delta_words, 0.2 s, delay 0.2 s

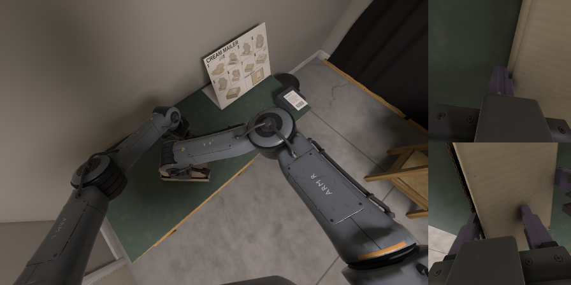R -115 767 187, 0 98 21, 2 -21 98, 65. L -137 819 322, 1 100 5, -5 5 -100, 0. Base. Head -8 68. Camera 884, 0 93 37, 100 0 0

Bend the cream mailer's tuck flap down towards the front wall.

R up 16 away 3 tipaway 2 close 1 L right 0 tipaway 0 B500500500
